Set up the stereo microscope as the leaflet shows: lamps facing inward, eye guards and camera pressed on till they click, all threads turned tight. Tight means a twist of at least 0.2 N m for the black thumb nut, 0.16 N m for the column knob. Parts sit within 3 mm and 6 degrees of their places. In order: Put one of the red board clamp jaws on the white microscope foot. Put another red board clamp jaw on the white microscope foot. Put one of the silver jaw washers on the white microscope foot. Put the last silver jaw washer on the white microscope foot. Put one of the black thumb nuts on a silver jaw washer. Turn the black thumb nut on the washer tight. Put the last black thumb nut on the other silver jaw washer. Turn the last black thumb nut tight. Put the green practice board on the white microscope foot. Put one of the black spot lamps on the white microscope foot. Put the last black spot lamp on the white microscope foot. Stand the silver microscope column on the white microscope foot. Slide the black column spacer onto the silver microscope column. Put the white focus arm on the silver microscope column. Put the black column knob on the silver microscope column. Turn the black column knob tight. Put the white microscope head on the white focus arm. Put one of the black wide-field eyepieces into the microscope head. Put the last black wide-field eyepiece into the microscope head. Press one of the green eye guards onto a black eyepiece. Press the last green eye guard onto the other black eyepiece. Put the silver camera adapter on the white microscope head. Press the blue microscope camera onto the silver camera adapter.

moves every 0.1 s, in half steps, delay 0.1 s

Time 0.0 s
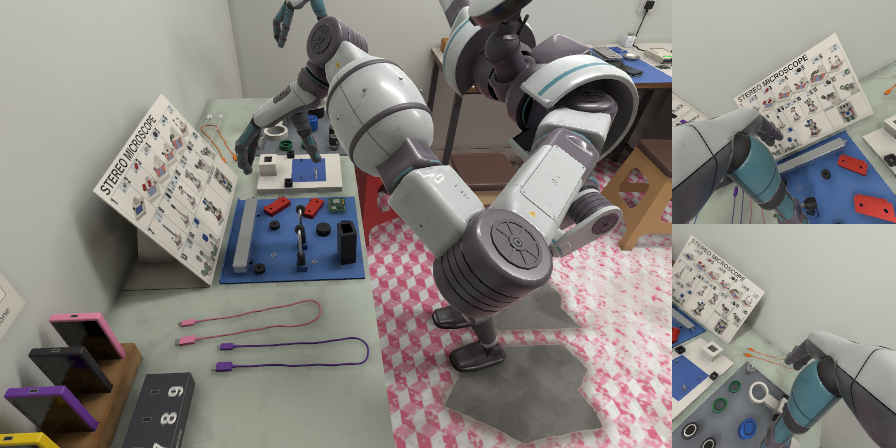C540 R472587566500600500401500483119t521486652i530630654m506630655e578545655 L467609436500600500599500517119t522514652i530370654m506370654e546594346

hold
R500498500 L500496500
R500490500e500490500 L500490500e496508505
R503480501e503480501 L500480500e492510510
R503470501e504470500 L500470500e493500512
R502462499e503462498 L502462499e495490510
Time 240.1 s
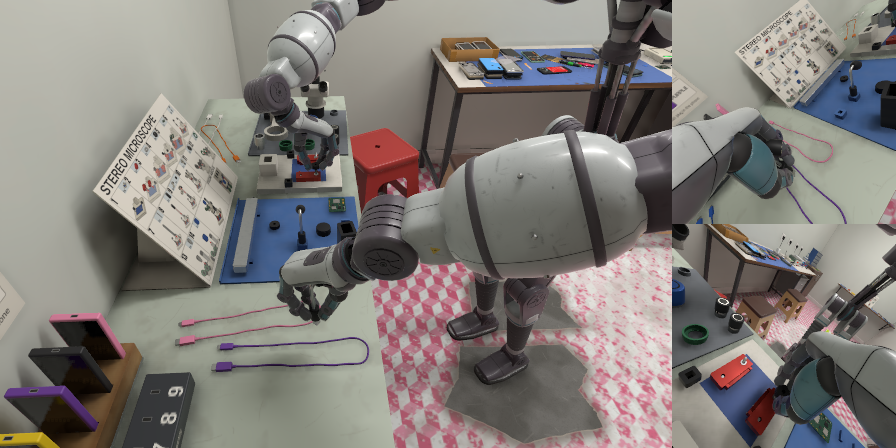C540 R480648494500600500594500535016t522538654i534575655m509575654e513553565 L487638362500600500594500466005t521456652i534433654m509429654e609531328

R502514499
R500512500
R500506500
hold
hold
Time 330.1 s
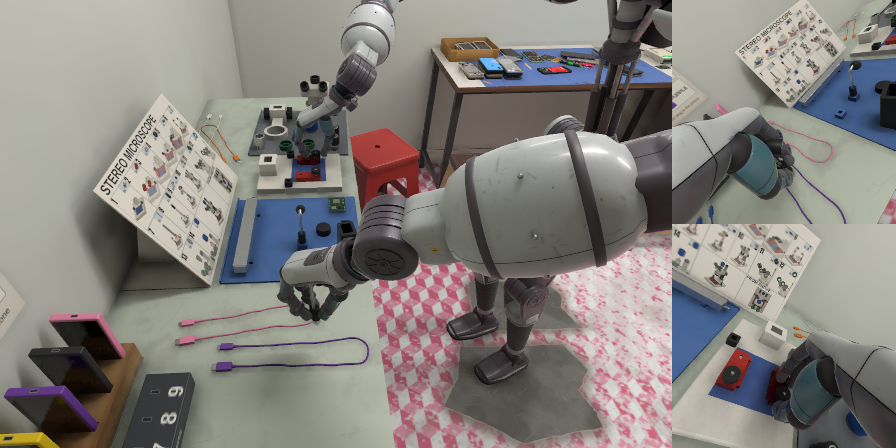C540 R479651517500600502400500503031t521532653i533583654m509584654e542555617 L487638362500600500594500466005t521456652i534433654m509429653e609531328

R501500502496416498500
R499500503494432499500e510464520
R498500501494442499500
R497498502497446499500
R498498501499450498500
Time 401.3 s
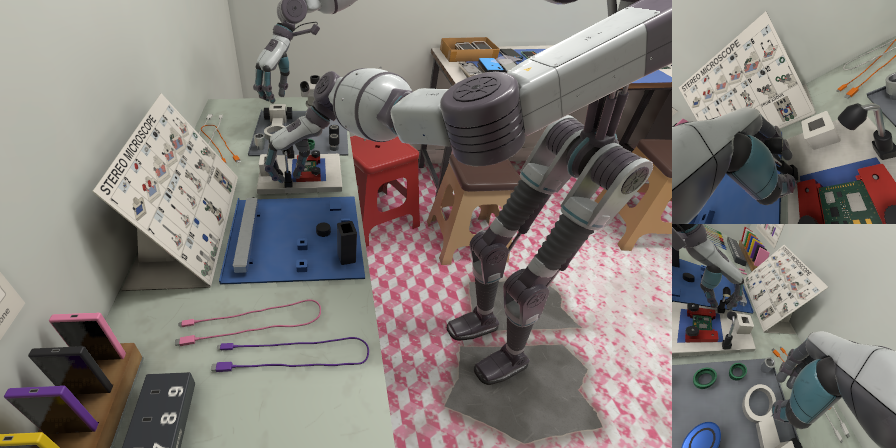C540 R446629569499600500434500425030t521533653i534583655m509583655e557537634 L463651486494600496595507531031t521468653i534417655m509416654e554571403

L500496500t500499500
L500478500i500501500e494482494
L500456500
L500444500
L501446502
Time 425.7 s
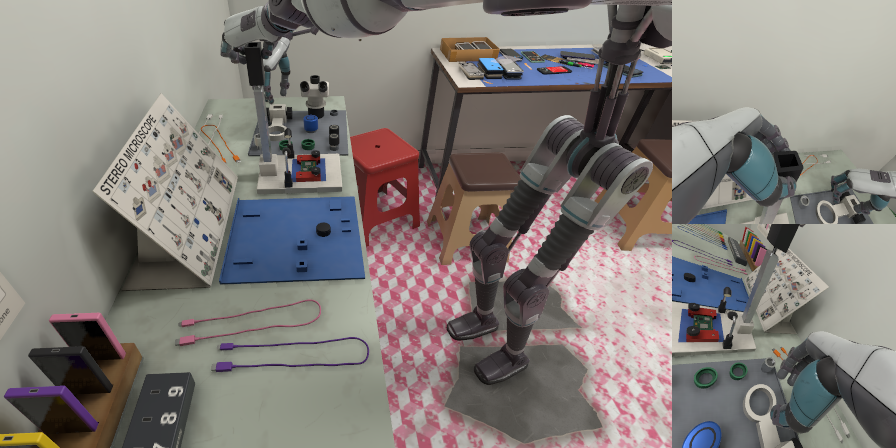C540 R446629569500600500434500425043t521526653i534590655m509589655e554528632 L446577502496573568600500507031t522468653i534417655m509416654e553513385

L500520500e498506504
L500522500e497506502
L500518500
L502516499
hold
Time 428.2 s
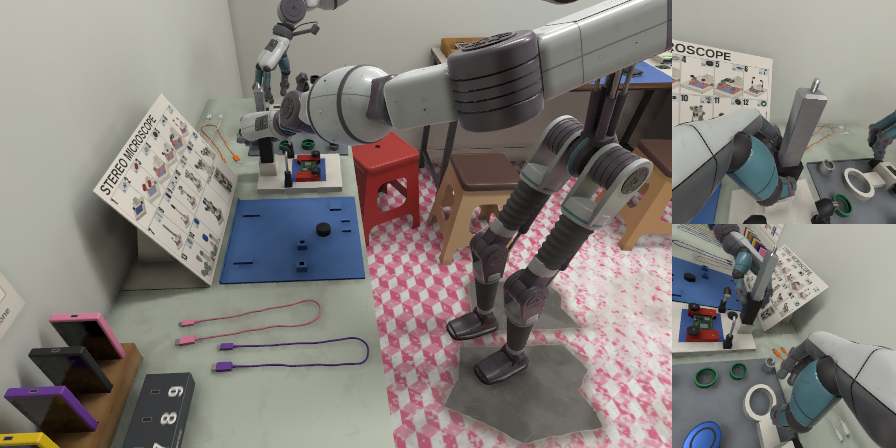C540 R446629569500600500434500425043t521526653i534590655m509589655e554528633 L446633502496573568600500506031t522468653i534417655m509417654e552552393

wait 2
Lt502487497i499508498m499506498
Lt500496499i500503499m500502499
Lt500501500i500499500m500499500
hold
L500500500i500499500m500499500
Lt500501500i500499500m500499500
Lt500503500i500497500m500497500
Lt499507500i500492500m500494500
Li500494500
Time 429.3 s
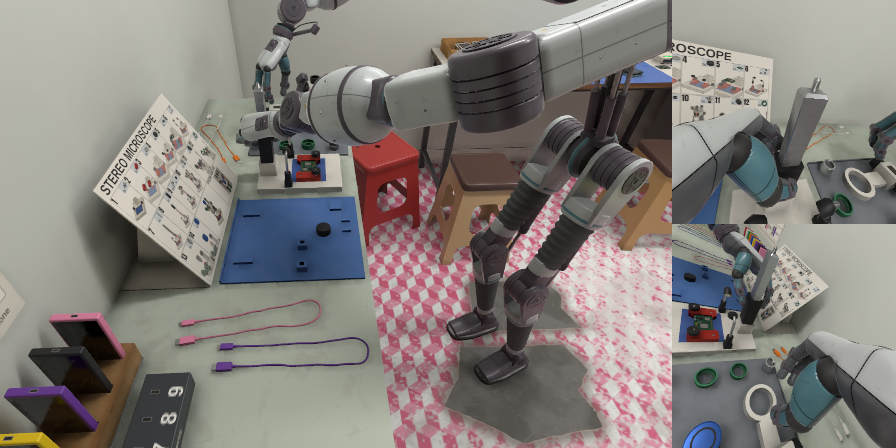C540 R446629569500600500434500425043t521526653i534590655m509589655e554528633 L446633502496573568600500507036t522471653i534414655m509414654e552552393

Lt499503500
L501498497
L501486487
L502474477
L501468471
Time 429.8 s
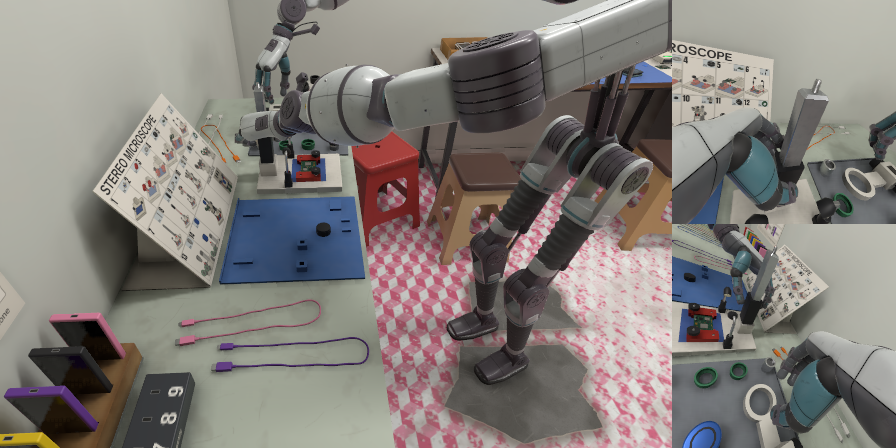C540 R446629569500600500434500425043t521526653i534590655m509589655e554528633 L446631501496573568600500507047t521476653i534408655m509408654e552550390

L502470470
L502470470
L503470475
L502482485
hold
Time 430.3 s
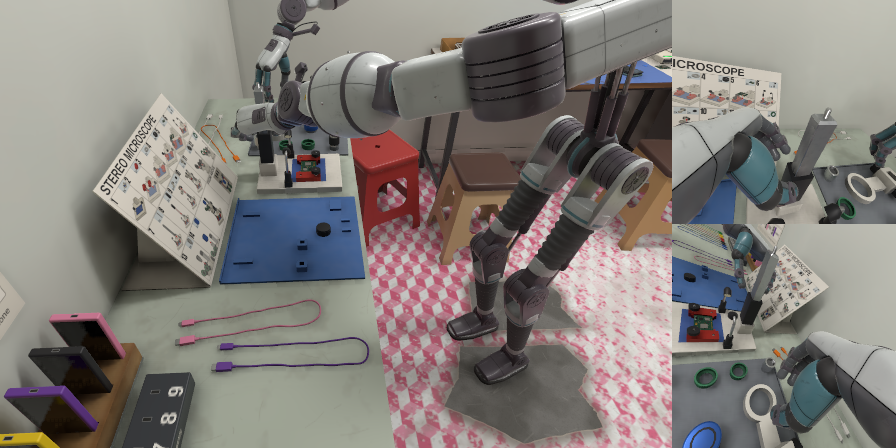C540 R446629569500600500434500425043t521526653i534590655m509589655e554528633 L447624494496573568600500507047t521476653i534408655m509408654e554544385

L501500502
hold
R500498500500502500500t500499500i500501500m500502500 L502498499498500501500
R500494504501510502500t500498500 L511484488493502504500e506482484
R499494510504518502500 L525470472485504507500e513470465
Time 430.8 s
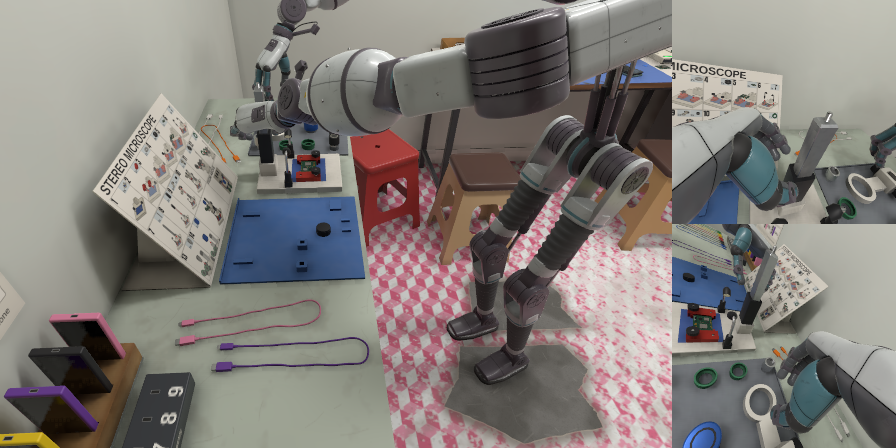C540 R446629570500600500432500427045t521526653i534590655m509591655e555528633 L448622492495575567600501506047t521476653i534408655m509408654e554542383

R497502518505528504500 L541460453477506512500
R498518523506536506500 L557466440471508514500
R496524524508538505500e509504506 L564466433470508517500
R492524521508538505500 L566468432470508517500
R494530520508538505500 L566478429472508516500e549466431
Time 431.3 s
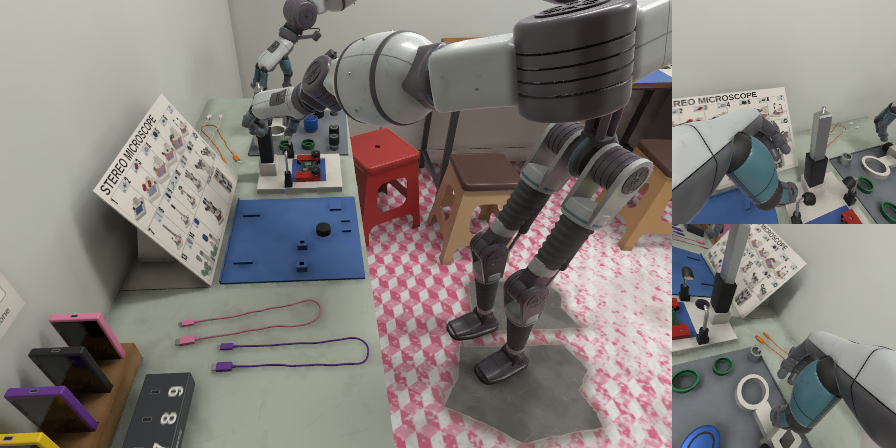C540 R445632575498600506415501448046t521525653i534591655m509591655e557527635 L460614478488586549599514500047t521476653i534408655m509408654e562536369

R493532519509538506500 L565478430472506516500e551468434
R495532518510540505500 L566480429471504518500e554476437
R495530515509538504500 L569484430471504518500e558482439
R496528512508534505500 L570488427471504518500e561488440
R495524508507528503500 L568490428474502519500e563494443
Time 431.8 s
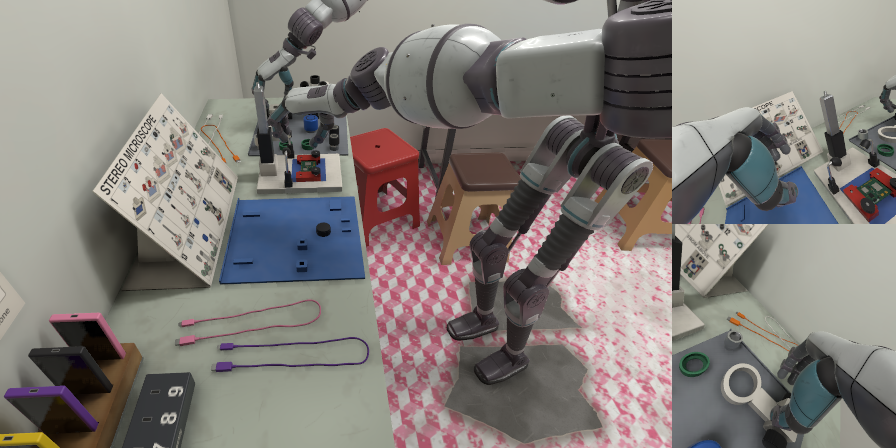C540 R443640580498599513402500480046t521525653i534591655m509591655e555529633 L477608458474593527595530490047t521476653i534408655m509408654e576531351

R498522504506522501500 L561498435477500517500e557500452
R498514504506516501500 L551502446481500515500
R500512504504510500500 L539510461485500510500
R498506501503506501500 L526512474488500508500
R500504500 L514512484493500504500
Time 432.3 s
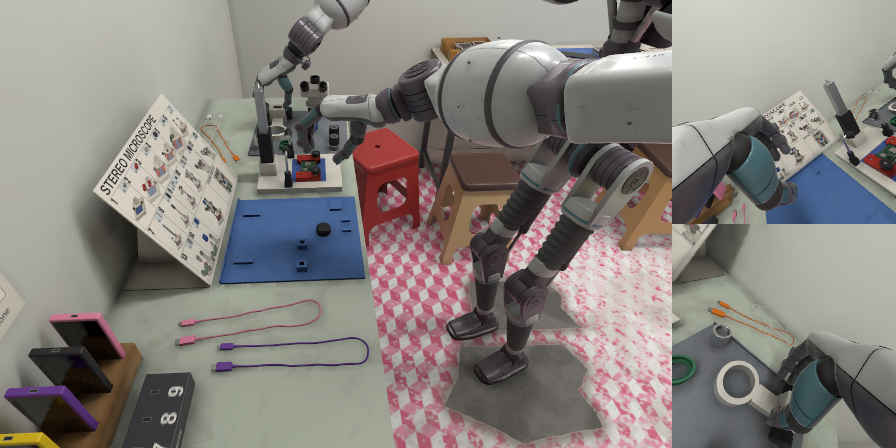C540 R443644581499599517400500496046t521525653i534591655m509591655e551531630 L490608443461591511590541484047t521476653i534408655m509408654e591533339

L507512493497500502500
L502506496
hold
hold
hold
R500522500
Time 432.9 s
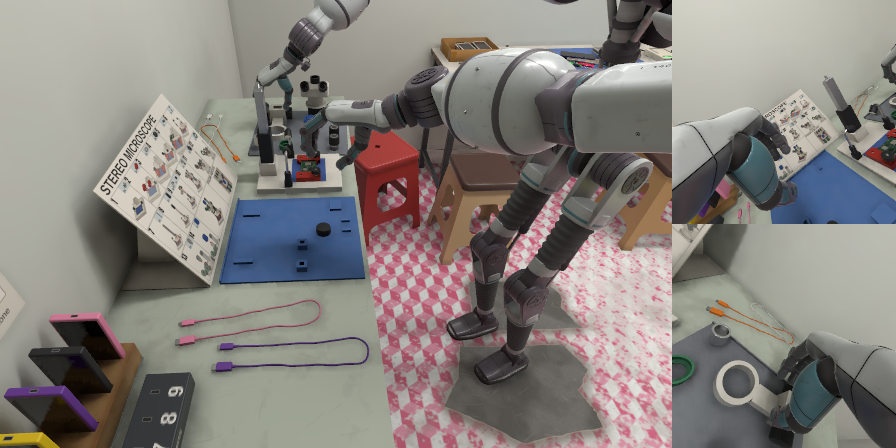C540 R443644581499598517400499497046t521525653i534591655m509591655e551532630 L491610441459591509589542483047t521476653i534408655m509408654e593535337

R500544500
R500554500
R497548499
R499542498
R502534499
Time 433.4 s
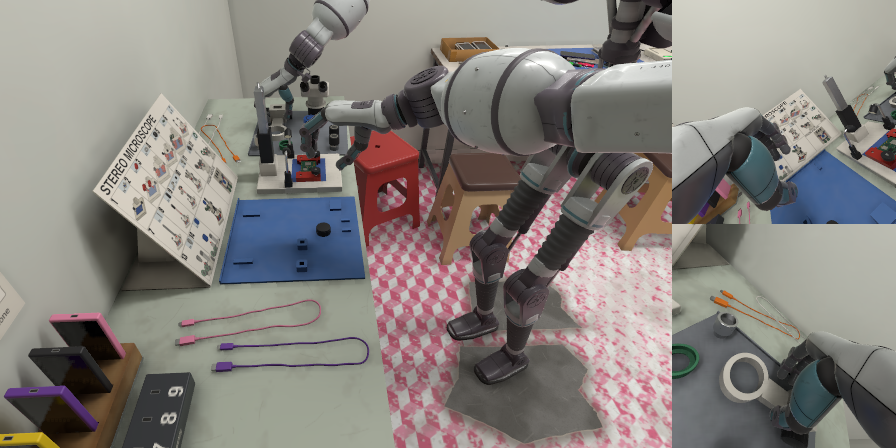C540 R443655581499598517400500497046t521525653i534591655m509591655e547536626 L491610441459591509589542483047t521476653i534408655m509408654e593534337

R501520502e492502491
hold
Ri500501500
hold
Rt500502500i500498500m500498500
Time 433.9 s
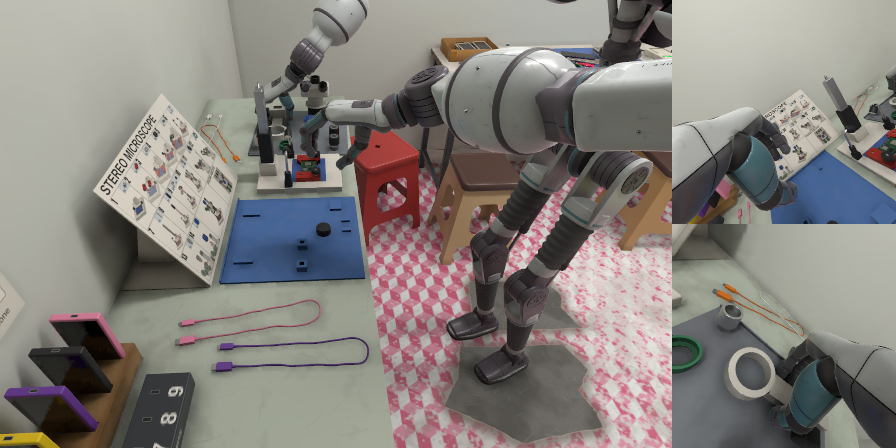C540 R443658581499598517400499497046t521525653i534591655m509591655e546536625 L491610441459591509589542483047t521476653i534408655m509408654e593534337

Rt500505500i500495500m500494500
hold
Rt500504500i500495500m500494500
Rt500503500i500494500m500494500
Rt500499500i500494500m500494500
